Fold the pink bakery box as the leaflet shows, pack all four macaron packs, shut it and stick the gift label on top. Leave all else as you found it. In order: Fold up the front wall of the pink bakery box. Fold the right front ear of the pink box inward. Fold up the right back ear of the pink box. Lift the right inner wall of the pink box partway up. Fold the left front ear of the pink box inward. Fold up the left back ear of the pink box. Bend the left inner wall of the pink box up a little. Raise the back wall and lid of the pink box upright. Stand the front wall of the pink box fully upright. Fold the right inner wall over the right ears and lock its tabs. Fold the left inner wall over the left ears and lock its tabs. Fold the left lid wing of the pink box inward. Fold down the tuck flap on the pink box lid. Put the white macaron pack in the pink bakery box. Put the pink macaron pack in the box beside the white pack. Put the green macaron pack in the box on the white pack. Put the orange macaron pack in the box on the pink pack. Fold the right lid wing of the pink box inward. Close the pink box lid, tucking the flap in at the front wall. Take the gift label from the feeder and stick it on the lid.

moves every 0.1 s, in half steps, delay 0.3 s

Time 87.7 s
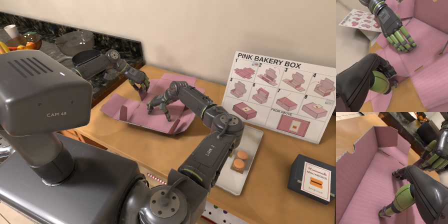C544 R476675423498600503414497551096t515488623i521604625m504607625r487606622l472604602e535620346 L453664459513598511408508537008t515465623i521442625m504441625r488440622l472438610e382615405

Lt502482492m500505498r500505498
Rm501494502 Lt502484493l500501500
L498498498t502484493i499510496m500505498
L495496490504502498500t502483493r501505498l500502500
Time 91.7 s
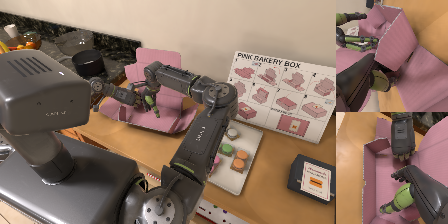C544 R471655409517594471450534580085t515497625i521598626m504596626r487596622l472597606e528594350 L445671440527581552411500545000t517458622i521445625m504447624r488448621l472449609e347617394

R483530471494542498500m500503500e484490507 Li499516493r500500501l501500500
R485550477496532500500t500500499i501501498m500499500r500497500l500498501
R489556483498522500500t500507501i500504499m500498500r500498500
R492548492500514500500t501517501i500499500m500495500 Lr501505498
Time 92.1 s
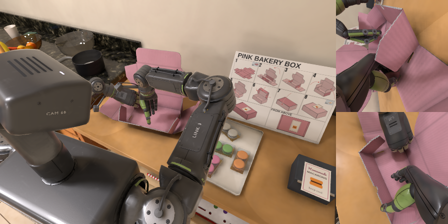C544 R466657401506591459486541590081t515499625i520595627m504595625r487596622l472597606e525589351 L445671440527581552411500545000t517458622i521445625m504447624r488448621l472449609e347617394

R496532498500506500500t500502500i500497499r500497500l500497501
R498520500t500501500i500499500m500499500l500498501
R500508502t500510499i500494500m500496500r500496500l500498501
R500506500t501523497i500491500m500493499r500497500l500498501
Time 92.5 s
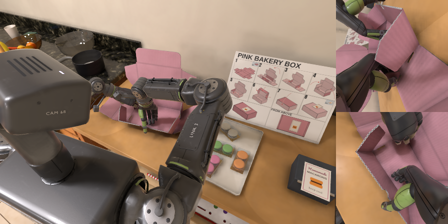C544 R463669399500591458500542591068t515510625i521595627m504591625r487594622l472594607e523593353 L445671441527581552411500545000t517458622i523445625m504447624r488448622l473448609e348617393

R502506500t502527496i500488500m500491499 Li496517492
R502506502t502530493i500485500m500491499r500498500l500498501
R502504504t501514497i500490500m500496500
R500504502t499505498i500487497m500489499r500489500l500489501 Li503515494r500503499
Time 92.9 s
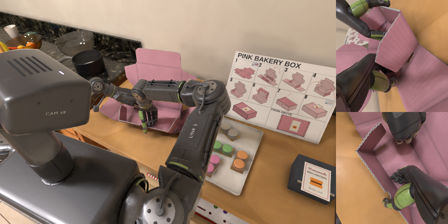C544 R463670400500591458500542591046t516525623i520586627m504584625r487590622l472591609e522594353 L445671440526581552411500545000t517458622i521445625m504447624r488449622l473448609e348617394

R500504500t498492503i500491498m500491500r500486500l500486500
R500502500i501494499m500494500r500489500l500490500
R500502500t500499500i500499500m500502500r500502500l500502500
R500502500t501508497i500501501m500504500r500509500l500507500
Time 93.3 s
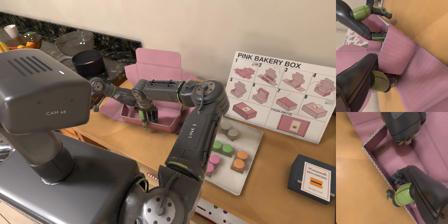C544 R463671401500591458500542591026t517536621i520579625m504574624r487580622l472580610e522594354 L445672440526581552411500545000t516458622i517445625m504447624r488449622l473448609e348617394

R502502500m500503500r500505500l500505500
R502502502t498489503i501500500m500498501r500495500l500499499
R502504504r500489500l500490500 Lt502481492i502516493
R500504504m500496501r500488500l500489500
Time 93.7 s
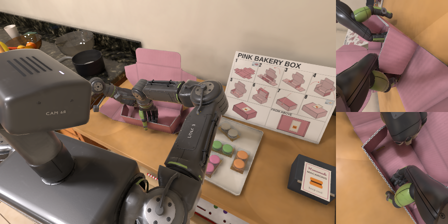C544 R463671402500591458500542591026t517536621i520578626m504576624r487583622l472583610e521595354 L445672440526581552411500545000t516458622i518445625m504447624r487449622l473448609e348617394

R500504502m500495500r500494500l500495500
R500504502t499502500i501500500m500499500r500496500l500496500
R500504504t500507499i500498500
R502504504t500508498i500498500m500500499
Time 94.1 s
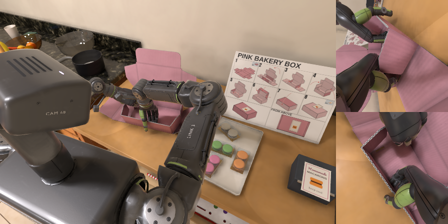C544 R463671403500591458500542591035t516523624i520574625m504573625r487571622l472573610e521596354 L445672440526581552411500545000t516458622i519445625m504447624r487449622l473448609e348617394

R502504504t500507498i500498500r500498500l501498500 L500506500500500500500
R502504504t500505499i500498500m500498500 L498508498
R502504502t500505499i500498500 L496510496506498498500
R500504502t500505499m500499500 L496510494510496497500
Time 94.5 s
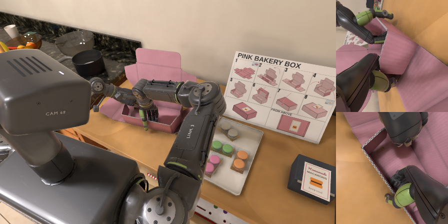C544 R463672404500591458500542591026t516529623i521570624m504571624r487569622l472571610e520596355 L445672440527581552411500545000t516458622i519445625m504447624r487449622l473448609e348617394

R500504502t500507499i500498500m500499500r500499500l500498500 L494510492512496495500
Rt499507499i500498500m500499500r500498500 L492510492512496495500t501481491m501507496r500502499
Rt499507499i500498500m500498500 L493512490512496495500
Rt500506499i500496500m500497500r500498500l500498500 L493510490514496495500
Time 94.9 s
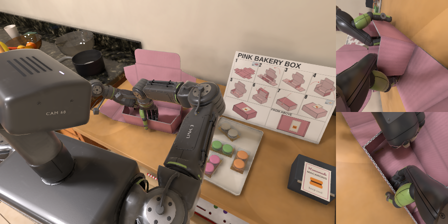C544 R463673405500591458500542591019t516533622i520566624m504567624r487567622l473570610e520597355 L445672440528577557410500544000t516458623i519446625m504447625r487448622l473448609e346617393

R502500498t500506499i500495499m500496500r500498500l500498500 L497508490510498497500
Rt501506498i500494499r500497500l500497500 Le496498498
Rt501508498i500493498m500498500
R502500498t500508498i500492498m500498500r500498500l500498500
